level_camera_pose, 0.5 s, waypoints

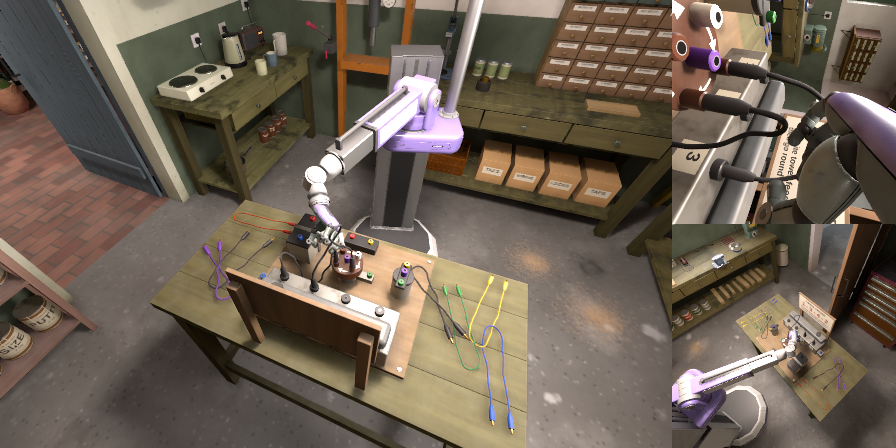R -61 724 582, -39 56 -73, 85 -9 -52, 20, tips 16 20 105, 17 75 106, 7 36 86, -8 31 78, -18 32 71. Base. Camera 1762, -2 72 69, 100 2 0
R485681395461556427585491448020t500500500i500500500m500500500r500500500l500500500 B500500500

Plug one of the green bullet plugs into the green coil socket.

R497678416474581447591501458020m500500499l500501501
